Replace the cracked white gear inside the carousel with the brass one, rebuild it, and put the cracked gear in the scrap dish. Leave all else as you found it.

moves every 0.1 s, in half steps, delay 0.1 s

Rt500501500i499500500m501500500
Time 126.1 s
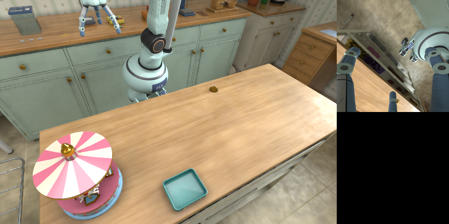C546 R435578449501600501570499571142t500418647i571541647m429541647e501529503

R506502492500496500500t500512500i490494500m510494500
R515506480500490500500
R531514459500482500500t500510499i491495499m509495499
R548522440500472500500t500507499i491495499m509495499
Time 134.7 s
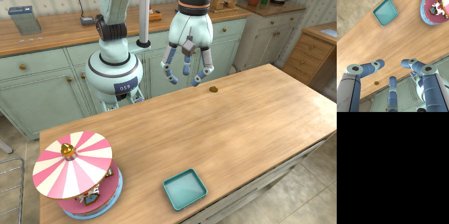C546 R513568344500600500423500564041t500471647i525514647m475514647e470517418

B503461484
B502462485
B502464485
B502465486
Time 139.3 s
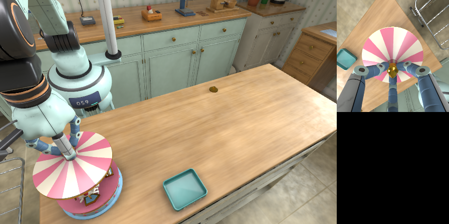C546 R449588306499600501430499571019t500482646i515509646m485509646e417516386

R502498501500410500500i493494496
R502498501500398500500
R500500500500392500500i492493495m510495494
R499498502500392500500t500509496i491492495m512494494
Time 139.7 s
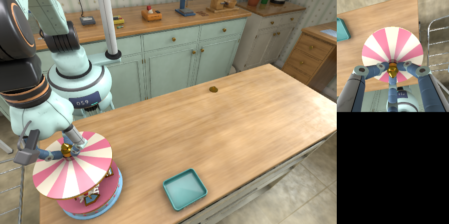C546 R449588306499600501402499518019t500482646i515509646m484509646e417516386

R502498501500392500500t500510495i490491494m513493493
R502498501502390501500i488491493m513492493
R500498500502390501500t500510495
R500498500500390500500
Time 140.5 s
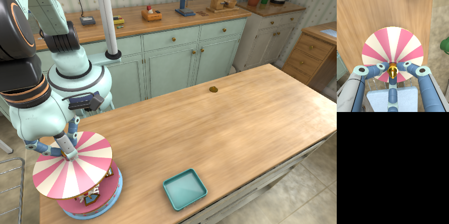C546 R450588306500600500487500401019t500483646i514509646m485509646e417515386

R499498502500390500500
R499498502500392500500
R499498502500390500500
R499500502500392500500
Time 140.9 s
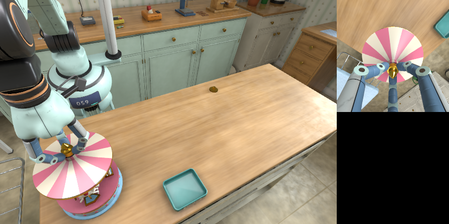C546 R450588306500600500564500423019t500483646i514509646m485509646e417515386

R499498502500392500500i490490493
R499498502499392502500
R499500502499390502500
R499498502502390501500
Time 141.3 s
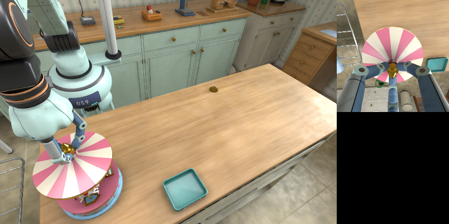C546 R450588306500600500600500494019t500483646i514509645m485509646e417515386

R500498500502392501500
R498500499500390500500
R500500500500390500500
R500498500500392500500
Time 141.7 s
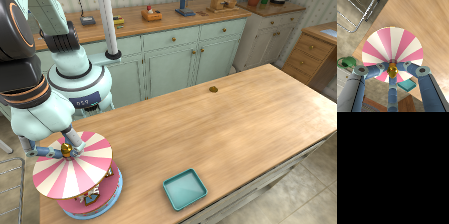C546 R450588306500600501573499568019t500482646i514509645m485508646e417516386

R500500500500392500500
R500500500500408500500
R500498500500436500500
R500498500500466500500t500509496i492492495m511493494
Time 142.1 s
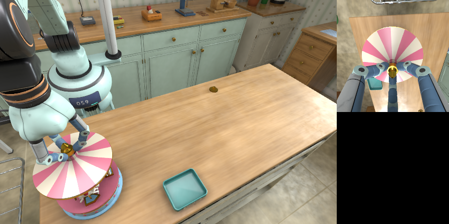C546 R450588306500600501505499600019t500482646i515508645m485508646e417516386

R500498500500486500500t500507497i495493497m508494496
hold
hold
Rt500506498i495495498m506496497
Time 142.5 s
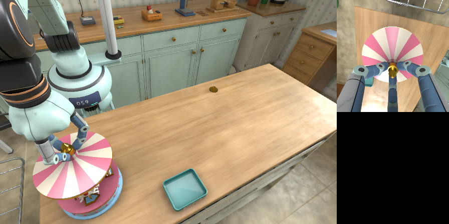C546 R450588306500600501489499599019t500482646i515508646m485508646e417516386

Rt500502499i498498499m502499499
Rt500499500i501501500m499501500
Rt500497500i503502500m497502500
Rt500496500i503502500m497502500
hold
Ri502501500m498501500
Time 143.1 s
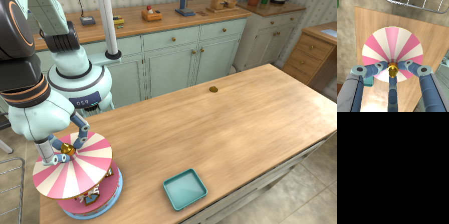C546 R450588306500600501489499599027t500478646i518510646m482510646e417516386

Ri502501500m498501500
R500500500500504500500
R500500500500524500500t500499500i501501500
R500500500500550500500
R500500500500578500500
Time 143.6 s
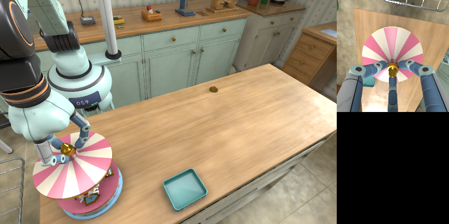C546 R450588306500600501497499600031t500477646i520511646m480512646e417516386

R500500500500600500500
R500500500500608500500
R500500500500610500500
R500500500500608500500
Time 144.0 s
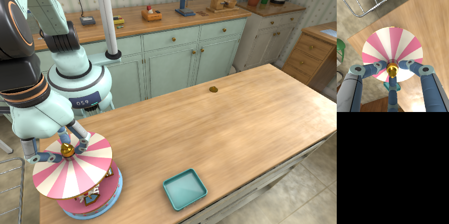C546 R450588306500600501561499579031t500476646i520512646m480512646e417516386

R500500500500610500500
R500500500500610500500
R500500500500610500500
R500500500500610500500
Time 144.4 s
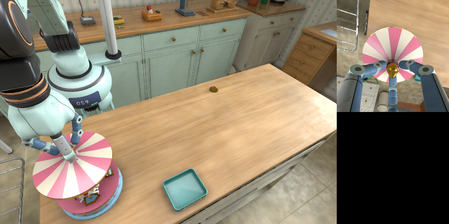C546 R450588306500600501600500509031t500476646i520512646m480512646e417515386

R500500500500610500500
R500500500500612500500
R500500500500608500500
R500500500500610500500
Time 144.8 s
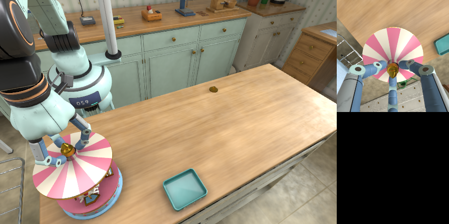C546 R450588306500600500574501432031t500476646i520512646m480512646e417515386

R500500500500610500500
R500500500500608500500
R500500500500610500500
R500500500498610499500
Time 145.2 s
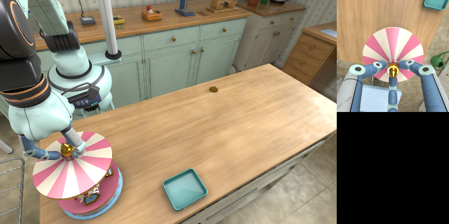C546 R450588306499600501501501400031t500476646i520512646m480512646e417516386

R500500500498610499500
R500500500500610500500
R500500500500610500500
R500500500500612500500
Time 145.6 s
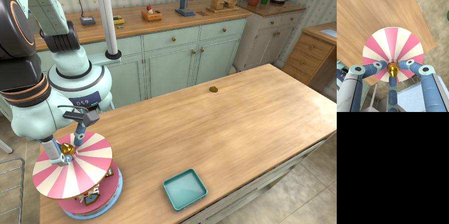C546 R450588306499600501427500432031t500476646i520512646m480512646e417516386

R500500500498612499500
R500500500498610499500
R500500500500610500500
R500500500500608500500
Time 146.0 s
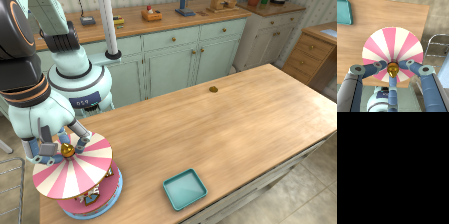C546 R450588306500600500400500509031t500476646i520512646m480512646e417515386

R500500500500604500500
R500500500500578500500
R500500500500550500500
R500498500500522500500
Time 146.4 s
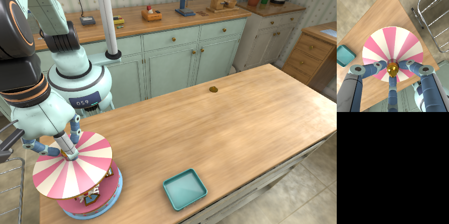C546 R450588306500600501431499572031t500476646i520512646m480512646e417516386

hold
R500500500
hold
R500500500500500500500t500504500i496498500m504498500
hold
